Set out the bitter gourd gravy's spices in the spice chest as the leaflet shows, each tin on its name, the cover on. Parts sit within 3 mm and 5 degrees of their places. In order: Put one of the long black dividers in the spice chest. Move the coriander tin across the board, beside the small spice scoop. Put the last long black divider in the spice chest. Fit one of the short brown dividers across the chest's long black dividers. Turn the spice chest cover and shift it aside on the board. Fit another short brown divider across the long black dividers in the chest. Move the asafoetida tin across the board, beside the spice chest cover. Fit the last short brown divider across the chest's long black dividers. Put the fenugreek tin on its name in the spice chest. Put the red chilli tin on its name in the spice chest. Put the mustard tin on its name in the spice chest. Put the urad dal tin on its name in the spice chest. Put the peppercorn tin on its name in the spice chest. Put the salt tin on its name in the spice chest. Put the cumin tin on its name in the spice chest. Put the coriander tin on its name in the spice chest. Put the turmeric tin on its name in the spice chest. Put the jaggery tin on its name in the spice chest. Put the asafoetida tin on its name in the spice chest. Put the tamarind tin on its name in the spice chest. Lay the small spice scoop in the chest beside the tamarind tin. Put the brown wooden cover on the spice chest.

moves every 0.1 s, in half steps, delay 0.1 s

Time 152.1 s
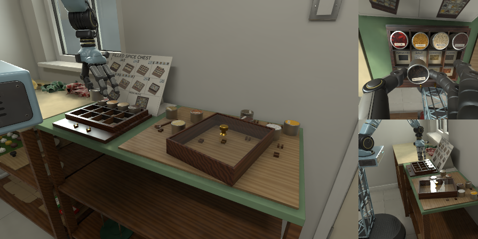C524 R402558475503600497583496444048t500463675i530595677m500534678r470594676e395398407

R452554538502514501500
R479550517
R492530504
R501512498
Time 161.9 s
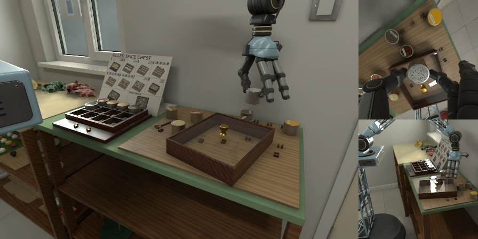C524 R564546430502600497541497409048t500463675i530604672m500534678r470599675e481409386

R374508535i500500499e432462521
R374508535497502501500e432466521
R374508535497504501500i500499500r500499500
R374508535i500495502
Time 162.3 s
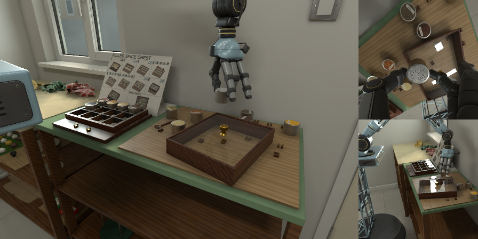C524 R534548438502600496539496408048t500463675i530603673m500534678r470597676e462399392

R375508533500502500500
R375508533500502500500i500494503r500498500
R375508533499504502500
R374508535499504502500
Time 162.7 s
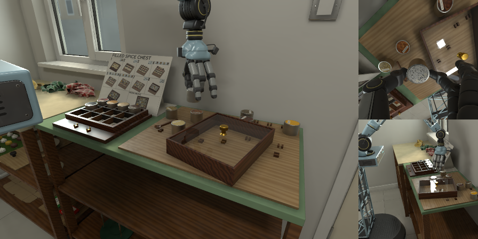C524 R507550445502600496536496407048t500463675i530597675m500534678r470595676e447395396

R375508533
R375508533500502500500
R377508534500504500500
R377508534e437496510
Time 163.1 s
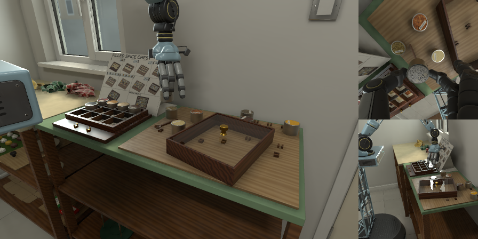C524 R480552452502600496534496406048t500463675i530595676m500534678r470594676e432393400

R377506534501504503500e439498511
R375508533e435500513
R374508535500502500500e431502516
R375510533500502500500e430506513
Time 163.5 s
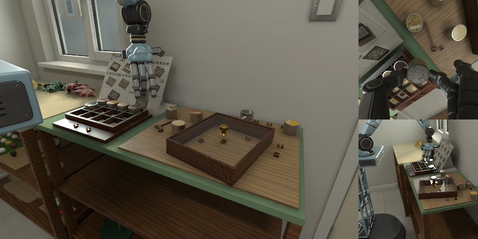C524 R457553459501600497532496405048t500463675i530595676m500534678r470594676e421392401

R377508534500504500500e429508512
R377508534e429510512
R377510534500502500500e430512513
R384518532500502500500e434518515
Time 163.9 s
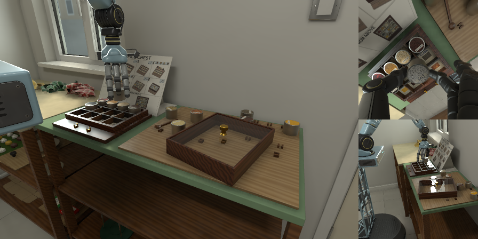C524 R427556467501600496529496405048t500463675i530595676m500534678r470594676e402395405

R411540524
R443556516502502501500
R474550506
R493530500
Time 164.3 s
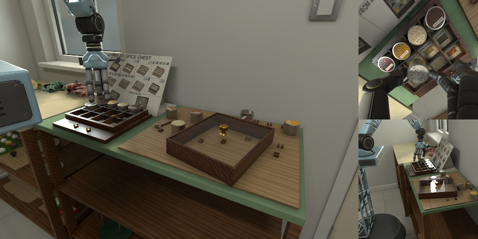C524 R411563472502600496528496404048t500463675i530595676m500534678r470594676e394400410

R501512498
R503506499
R500504500
hold
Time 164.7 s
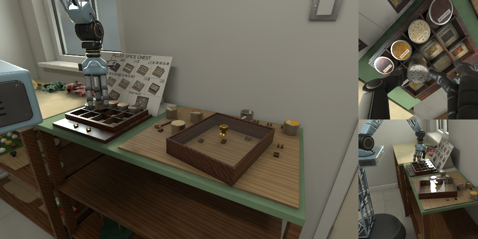C524 R410568472501600497528496404048t500463675i530595676m500534678r470594676e394403412

R501500498
hold
hold
R500500500
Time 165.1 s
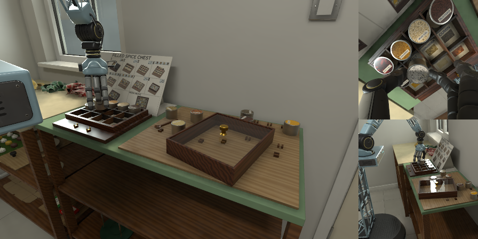C524 R410568472501600497528496404048t500463675i530595676m500534678r470594676e394403412

hold
R503504502500502500500
R508512503
R508526503
R503534502503500499500
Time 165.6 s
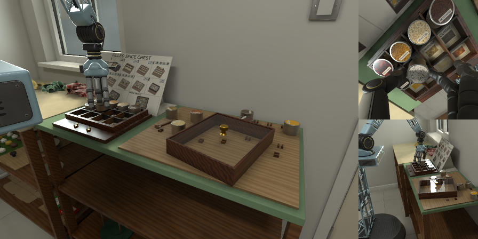C524 R411571472501600496527496404048t500463675i530595676m500534678r470594676e395405414

R500530500
R500520500t500525493i500499500m500462486
R500510500t500509498i500499500m500486497
R500504500t500499500i500501500m500500501
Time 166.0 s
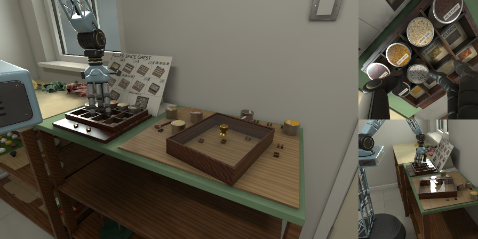C524 R411576473501600498527497404049t500462675i530594676m500535678r470594676e395408417

Ri500501500m500501500
Rt500499500
Rm500500499
Rt500497500i500502499m500502499r500502499
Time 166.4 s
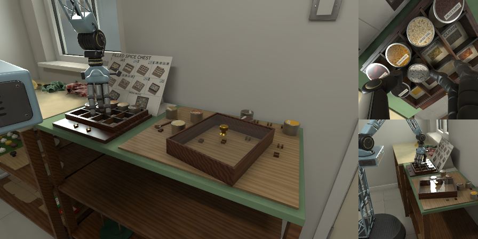C524 R411576473501600498527497404053t500461676i530596676m500537678r470594676e395408417

Rt500494500i500511494m500506500r500511495
Rt500494500i500517490r500520489
Rt500499500i500526482m500501500r500527483
Rt500505500m500495500r500520486
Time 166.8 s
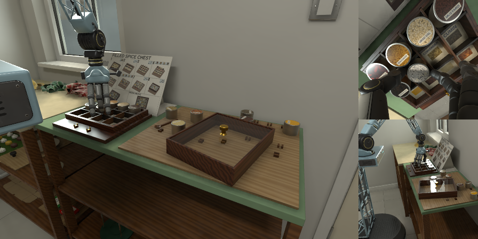C524 R411576473501600498527497404062t500456676i530608669m500542678r470609669e395408417

Rt500505500m500495500r500511491
Rt500505500m500495500
Rt500505500m500495500
Rm500499500
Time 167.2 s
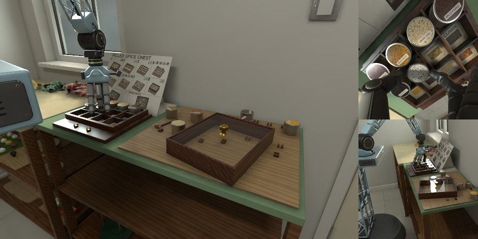C524 R411576473501600498527497404052t500462676i530624657m500537678r470624657e395408417

R500500500t500506499i500499501m500490498r500499501
Rt500518495i500494505m500471491r500495505
Rt500529490i500493506m500455481r500493506
R500498500t500532489i500492506m500453479r500492506
R500496500t500533488i500492506m500452478r500492506
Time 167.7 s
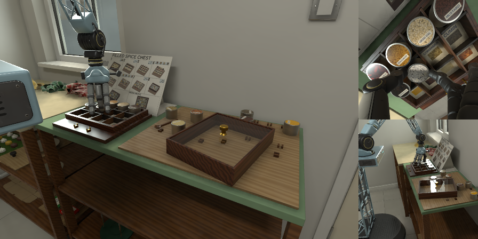C524 R411576473501600498527497404048t500463675i530618663m500534678r470617663e395408417

R498496499i500492506r500492506
R495498497i500492505r500492505
R492500497t500532489i500492505r500492505
Rt500531490i500492505m500454480r500492505
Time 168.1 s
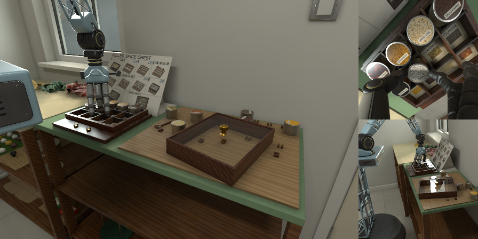C524 R410576472501600498527497404047t500464675i530608669m500534678r470608670e395408416

R500500500t500515496i500499501m500476493r500499501
Rt500499500i500505497m500499500r500505497
R500500500m500501500
hold
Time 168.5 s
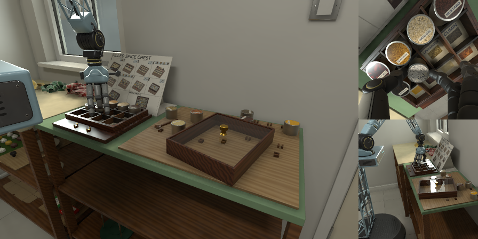C524 R410576472501600498527497404051t500462675i530609669m500536678r470609669e395408416

Rt500500499
R501500498t500499500m500500499
Rt500495500i500502499m500504500r500502499
Rt500494500i500508494m500506500r500508494
Rt500494500i500510492r500510492
Rt500497500i500510492m500502500r500510492
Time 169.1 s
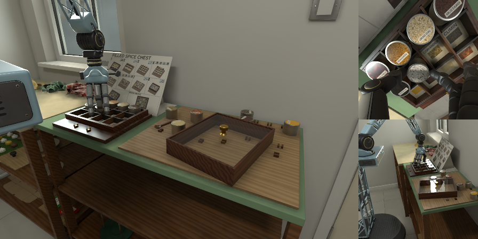C524 R410576472501600498527497404060t500457675i530615665m500541678r470615665e395408416

Rt500499501i500507494r500507494
hold
Ri500503498r500502498
hold
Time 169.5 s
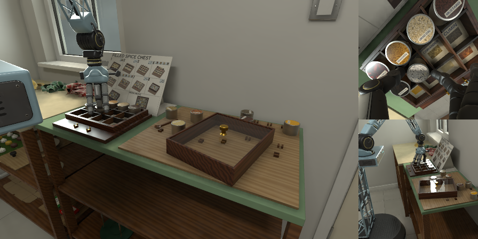C524 R410576472501600498527497404064t500455676i530623658m500542678r470623658e395408416

Rr500501499
R500492500
R500478500
R506454499
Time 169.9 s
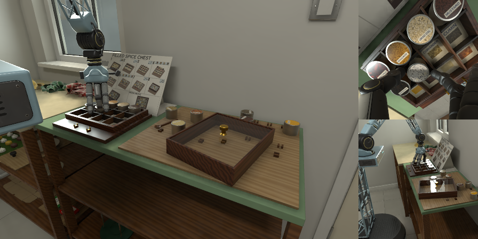C524 R410574472501600498527497404064t500455676i530625657m500542678r470624657e394407415

R513430499m500501500
R546430497498500499500t500499500
R588450495499500497500e545470477
R619476492501498496500e563486493
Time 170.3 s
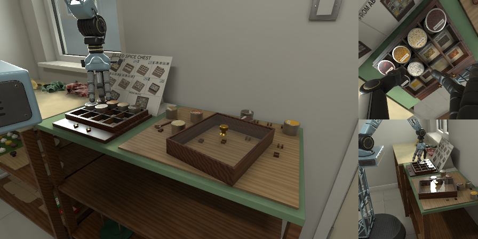C524 R416562472502600498527497404064t500455676i530625657m500543678r470624657e395400410

R632494491
R632500491501498496500
R632504491
R632504491502500494500
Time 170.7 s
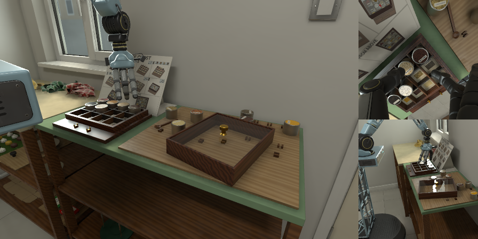C524 R447561470505600498529497404065t500455676i530625657m500543678r470624657e413399410

R632504491502498494500
R631504490502498494500
R632502491502498494500
R632502491e573518499
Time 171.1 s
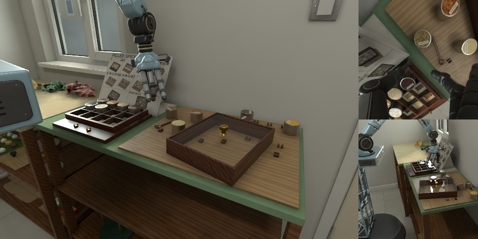C524 R476561468509600499530497405065t500455676i530625657m500543678r470624657e427402411

R632504491501500496500e577522497
R632504491502498494500
R629502492502498494500
R631502490503498495500
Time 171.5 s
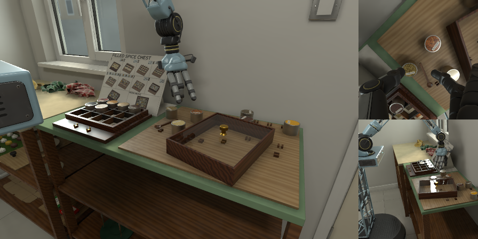C524 R504562467512599500531496405065t500455676i530625657m500543678r470624657e443408410

R632504491503500495500
R633504490502500494500
R629504492502498494500
R629504492503498495500
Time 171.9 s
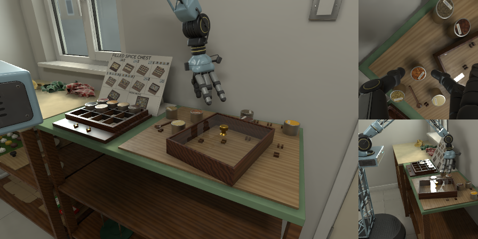C524 R532563465515599501532496405065t500455676i530625657m500543678r470624657e458415409

R632504491503498495500
R632504491502498494500e575546483
R631504493503498492500
R618510491
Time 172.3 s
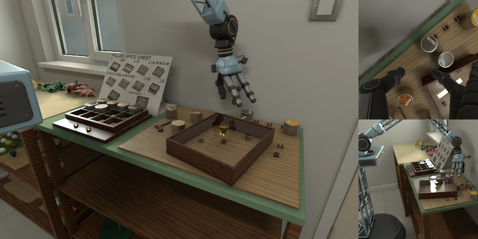C524 R560564463519598502533496406065t500455676i530625657m500543678r470624657e474426406

R598520492503500495500
R563526497
R529526500
R504518501
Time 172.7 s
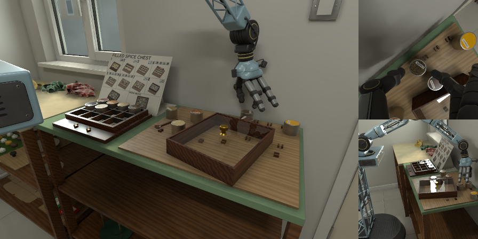C524 R575568462520598503533496406065t500455676i530625657m500543678r470624657e483434405

R498510499
R500506500
hold
hold
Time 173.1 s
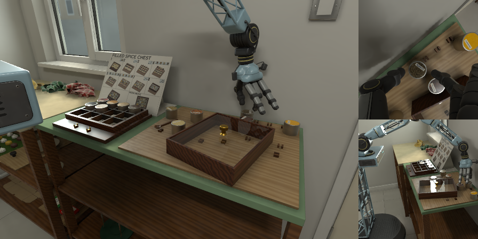C524 R575570462521598503533496406065t500455676i530625657m500543678r470624657e484436405

R498500499
hold
R500500500500498500500
hold
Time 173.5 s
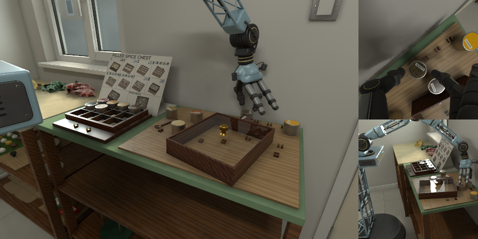C524 R575570462521598503533496406065t500455676i530625657m500543678r470624657e484436405

R500500500
R498504499500498500500
R498510499500494500500
R499522497500490500500
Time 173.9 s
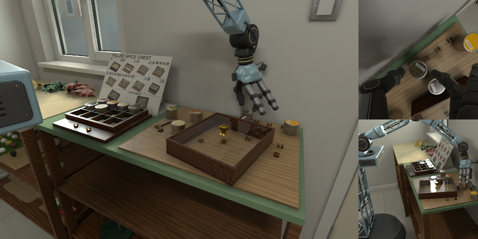C524 R575571462521598504535496406065t500455676i530625657m500543678r470624657e484436405

R499536497500490500500
R499536497500492500500
R498524499t500501500
R497512501t500504500m500497500
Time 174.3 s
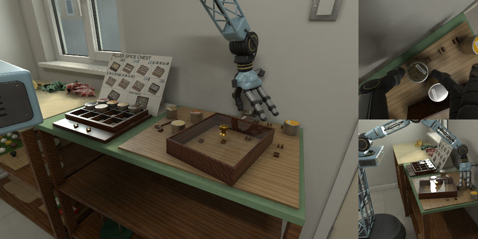C524 R575577462520598505541496409065t500455676i530625657m500543678r470624657e486440405

R497508501t500505500m500495500
Rt500505500
R500502500t500505500m500495500
Rt500505500m500495500
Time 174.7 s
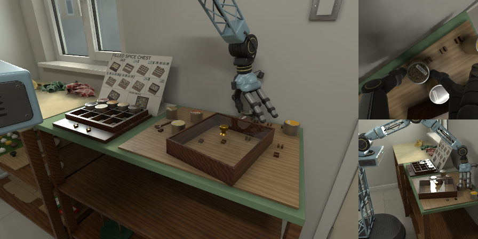C524 R574579462521598505541496409054t500460676i530625657m500538678r470624657e486441405

R500502500t500505500
Rt500507498i500499501m500491498r500499501
Rt500518495i500496503m500472492r500495504
Rt500530490i500493506m500456482r500493506
Rt500532489i500493506m500453480r500492506
R500496500t500533488i500492506m500452479r500492506
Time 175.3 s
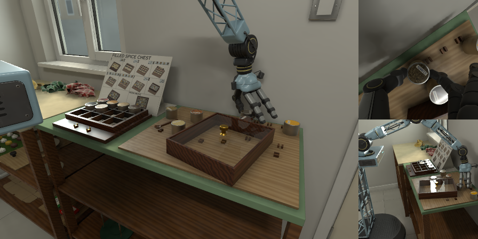C524 R574579462521598505541496409049t500463676i530621660m500535677r470621660e486441405

R500486500i500492506r500492506
R498468499500496500500i500492506r500492505
R488442496500488500500i500492505r500492505
R475422495500476500500i500493505r500492505
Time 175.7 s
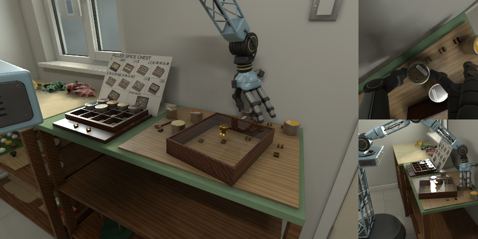C524 R574576462520598505542496409048t500464675i530612667m500535677r470611667e486439405

R452418492502454501500r500492505
R433430485501436503500i500496502r500492504
R425454482501426503500i500501499r500491504
R421474484499422502500e519440423
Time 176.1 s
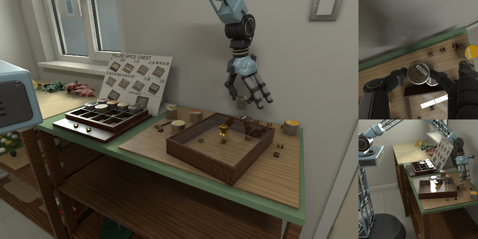C524 R563559459517598513572496431048t500464675i530604673m500535677r470600674e483417391

R421490484499422502500i500498501r500496502e527458426
R421496484501422503500e529468430
R419498483502422504500
R421498484501422503500
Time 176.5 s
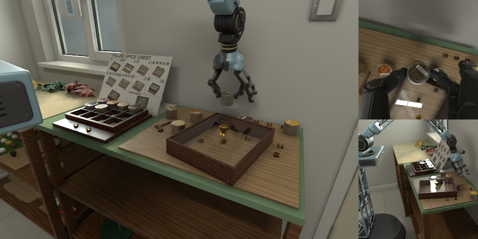C524 R546557456509598519598495482048t500464675i530603673m500535677r470595676e488409377

R422500483501422503500i500498501
R421500484499422504500
R423498486499424504500
R423498488501424503500
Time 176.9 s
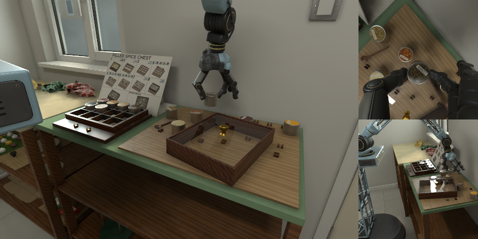C524 R531557453498598520595495531048t500464675i530601674m500535677r470595676e492407369

R422500490501422503500i500498501
R421500492501422503500e526514472
R421500494501424503500
R420500496501424503500
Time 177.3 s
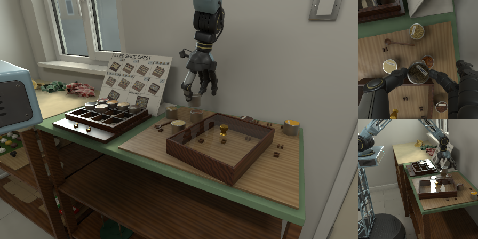C524 R512557451486598515557495582048t500464675i530600675m500535677r470595676e497408362

R421500499498422503500
R421500502499422502500
R420500503499424502500
R417498504499424502500e504518519
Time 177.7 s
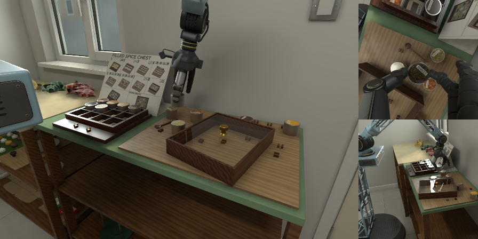C524 R495557450480598505503496600048t500464675i530599675m500535677r470595676e498411364

R418498507499424502500e503520524
R419498508499424502500
R418498509499424502500
R417500511500424500500
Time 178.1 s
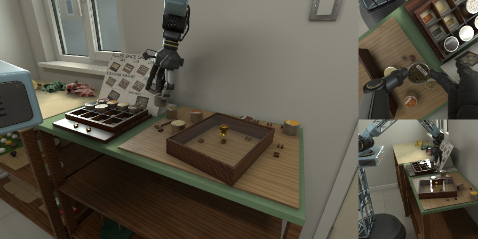C524 R477557451480598492449496586048t500464675i530599675m500535677r470595676e497415370

R419500512500424500500
R418498514500424500500e485518546
R418498514499424502500
R417498511499424502500
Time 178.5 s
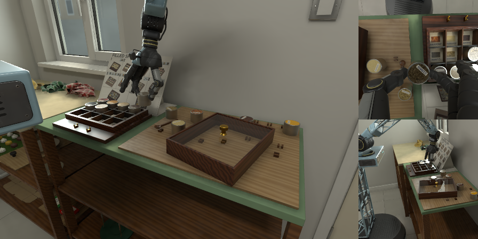C524 R462557454487598484414497551048t500464675i530599675m500535677r470595676e495417377

R417500511500424500500
R420508510500428500500
R438532509500444500500e482534551
R462554506500464500500
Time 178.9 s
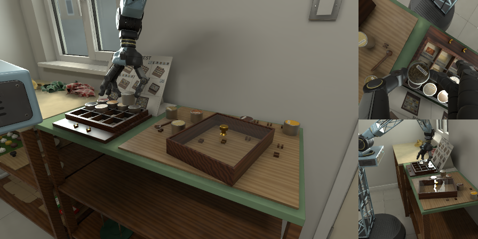C524 R443558456498598479400496492048t500464675i530599675m500535677r470595676e488422391

R483550500
R494530501502496501500
R500512500
R503504499
